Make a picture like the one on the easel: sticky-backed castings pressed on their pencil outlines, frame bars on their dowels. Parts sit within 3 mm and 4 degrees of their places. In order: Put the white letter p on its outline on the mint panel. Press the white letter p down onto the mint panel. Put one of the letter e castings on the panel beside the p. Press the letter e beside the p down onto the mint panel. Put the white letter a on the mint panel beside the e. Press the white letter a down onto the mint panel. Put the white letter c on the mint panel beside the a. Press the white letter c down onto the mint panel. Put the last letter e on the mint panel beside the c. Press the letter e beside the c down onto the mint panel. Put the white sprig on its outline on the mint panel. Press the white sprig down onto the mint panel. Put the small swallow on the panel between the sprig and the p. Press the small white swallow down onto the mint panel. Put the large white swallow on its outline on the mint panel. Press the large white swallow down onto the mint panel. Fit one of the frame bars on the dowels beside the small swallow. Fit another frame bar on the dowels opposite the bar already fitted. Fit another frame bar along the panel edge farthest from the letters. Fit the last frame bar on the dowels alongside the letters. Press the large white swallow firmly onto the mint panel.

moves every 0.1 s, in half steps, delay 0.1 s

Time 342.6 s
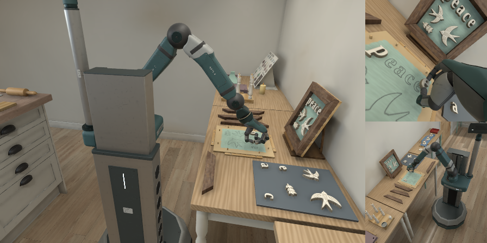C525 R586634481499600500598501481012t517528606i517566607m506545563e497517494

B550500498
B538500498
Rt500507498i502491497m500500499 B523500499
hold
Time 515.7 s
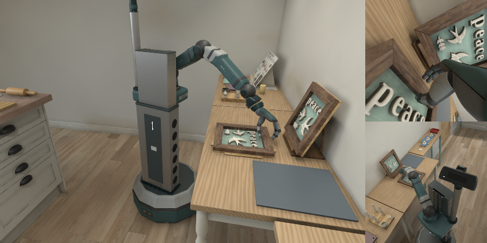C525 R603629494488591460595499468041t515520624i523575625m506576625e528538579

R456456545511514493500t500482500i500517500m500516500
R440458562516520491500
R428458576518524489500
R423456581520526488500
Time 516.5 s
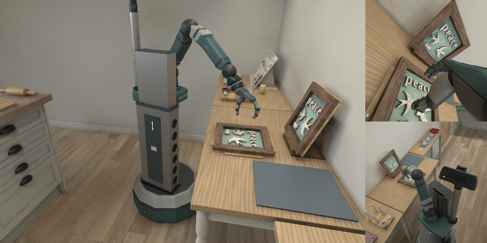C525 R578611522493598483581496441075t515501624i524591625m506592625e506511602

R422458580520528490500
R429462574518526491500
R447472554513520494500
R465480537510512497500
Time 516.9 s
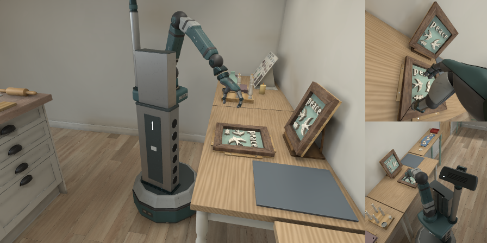C525 R565604536498600495570497428075t515501624i524591625m506592625e495504614

R482490517506506498500
hold
R498500501
hold
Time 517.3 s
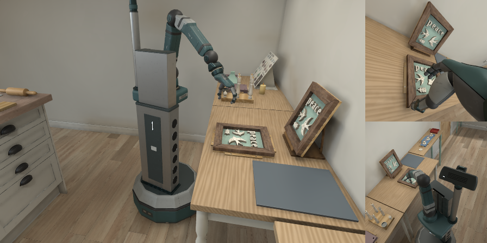C525 R560601542500600499565499424075t515501624i524591625m506592625e490503620

hold
Ri500501500m500499500
Rt500497501i498505501m499488499
Rt500492500i495510500m498468484
Rt500489499i493511499m499455461
Rt501490499i494508498m501466454
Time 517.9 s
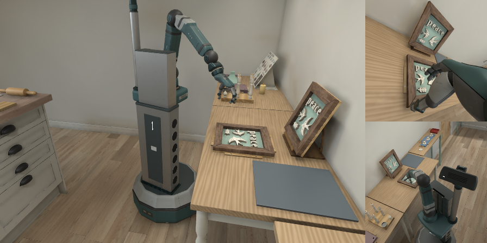C525 R560601542500600499565499424074t515498625i522597626m505578622e490503619

hold
hold
Rt500499500m500499495
hold
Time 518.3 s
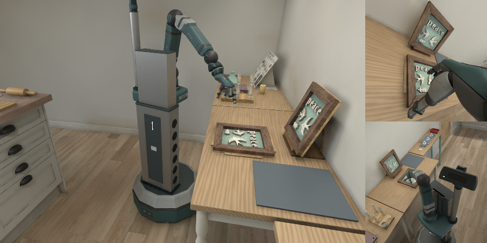C525 R560601542500600499565499424070t515488623i516604624m506544576e490503619

R501504502502502499500t500512501i500491501
R502520508505508495500i500487501
R507540517507514488500t500512501i499488500
R511566526510522483500t500508500
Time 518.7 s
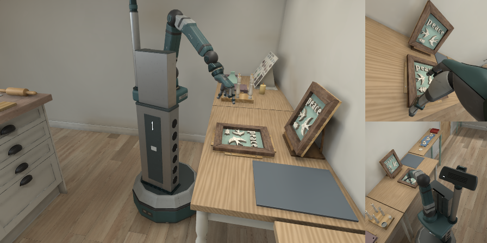C525 R560603542501600500564499423059t515495625i516596627m506543575e491503619

R515580533513526478500t500506499i500492499
R516586535514526477500t500509499i500495500
R513576532513524480500t500503499i500494500
R509558525510518485500t500503500
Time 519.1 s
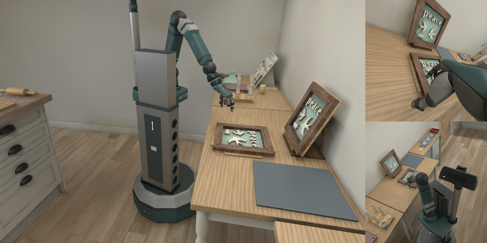C525 R563618548515599507550498413043t515506625i515585625m506543575e496505614

R507536517508512490500i500497500
R505518509t500507500i501493500m500500498
R501506504501502498500t499500500i500499500m500500499
R500500500t500501500i500502500
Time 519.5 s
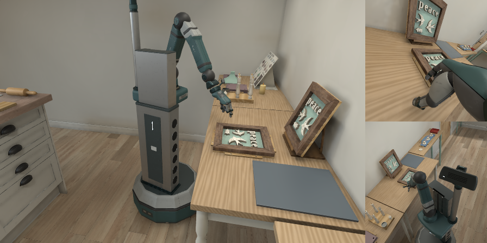C525 R565626552524596511541500409037t516510625i515581625m506543574e500506610

Rm500500501
B500500502
B500500512
B500500529
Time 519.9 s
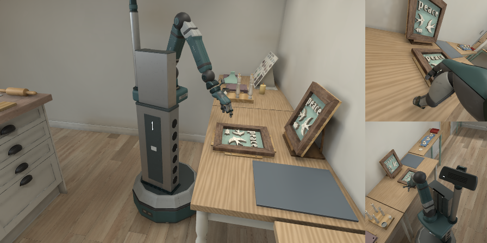C525 R565626552525596511541500409037t515510625i515583625m506543574e500506610

R501500502 B500500547
B500500560
B500500568
B500500570
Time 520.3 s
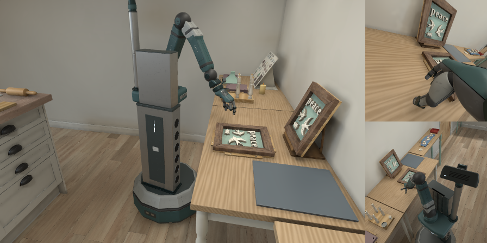C525 R574626566523596514553500415037t515511625i515583625m506543574e501506615

B500500566
B500500556
B500500542
B500500524
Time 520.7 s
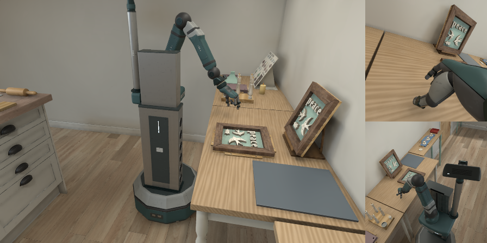C525 R581626583520596518566500425037t515511625i515583625m506543574e502506619

hold
R500500498
hold
hold
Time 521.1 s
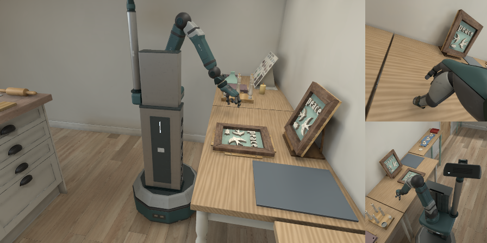C525 R582626587519596518569500428037t515511625i515583625m506543574e502507620

hold
hold
B495500500
B486500500
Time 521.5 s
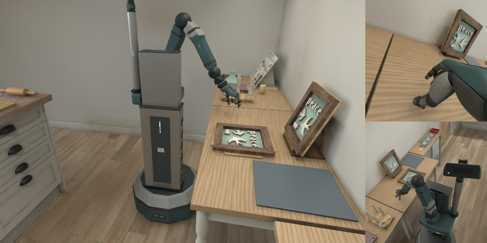C525 R582626587519596518569500428037t515511625i515583625m506543574e502507620

B474500501
B464500501
B454500500
B446500500
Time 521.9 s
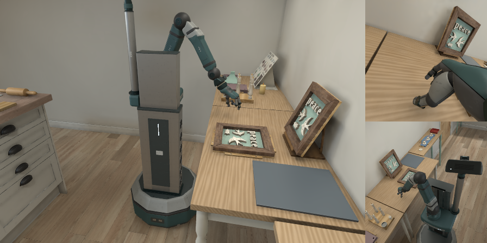C525 R580626576519596518569500428037t516511625i515583625m506543574e500507611

B439500500
B434500501
B430500500
B428500500
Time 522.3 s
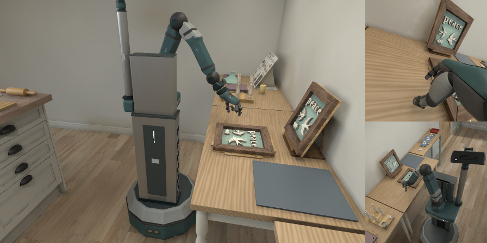C525 R575626552519596518569500428037t515511625i515583625m506543574e495507588

B427500500
B429500501
B431500501
B436500500
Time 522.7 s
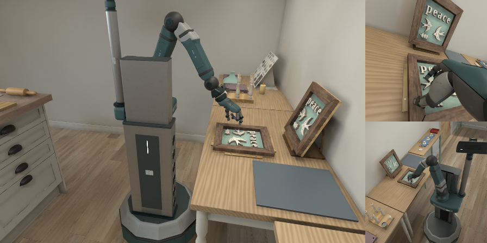C525 R569626523519596518569500428037t515511625i515583625m506543574e490507559

B442500500
B450500500
B458500500
B468500500
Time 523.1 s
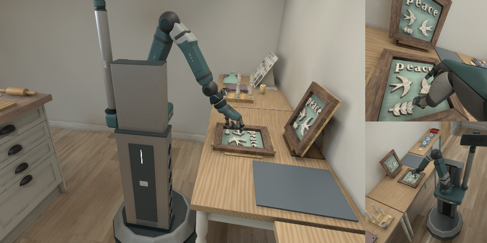C525 R565626500519596519569500428037t515511625i515583625m506543574e485507535

B478500500
B489500500
hold
hold
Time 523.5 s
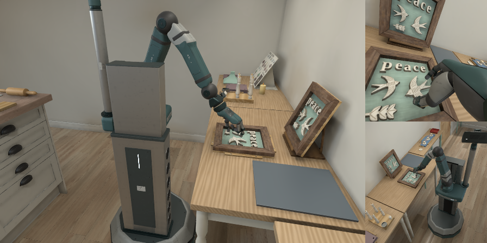C525 R563626492519596519569500428037t515511625i515583625m506543574e483507525

hold
hold
hold
hold
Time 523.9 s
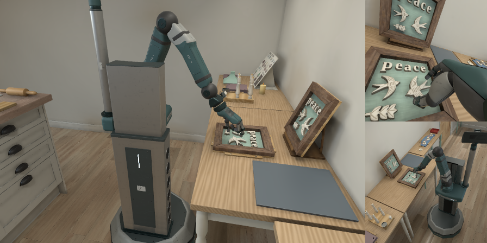C525 R564626493519596518569500428037t515511625i515583625m506543574e483507525

R508512505
R513524507500498500500
R513532507
R508532505
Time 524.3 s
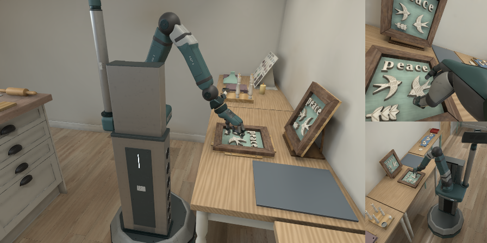C525 R565630494519596519570500429037t515511625i515583625m506543574e486508524

R502530502500500500500
R500526500
R500518500
hold
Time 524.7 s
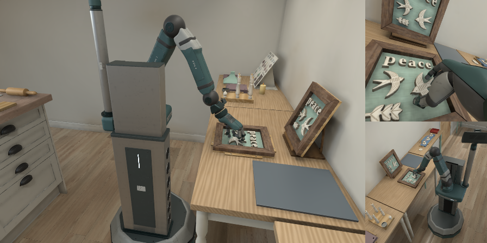C525 R566635494519596519570500429037t515511625i515583625m506543574e491510522

hold
Rt500506500i500494500
Rt500512500i500488500
Ri500488500
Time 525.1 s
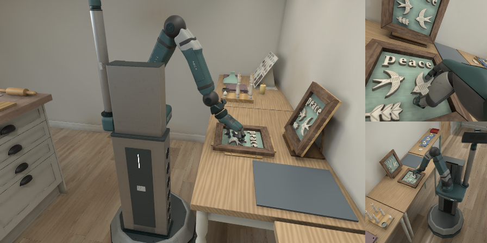C525 R566636494519596519570500429034t516512625i515580625m506543574e492511522

Rt499511500i500490500
Rt499505500i500495500
Rt499501499i500498499
Rt500507498i501492498m500500498
Rt500513497i501487497m500500497
Rt500510498i501490498
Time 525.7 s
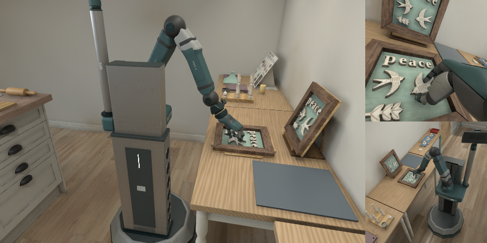C525 R566636494519596519570500429022t516520624i515570625m506543574e492511522

Rt500507499i501494499m500500497
Rm500500497
Rm500500497
Rm500500497
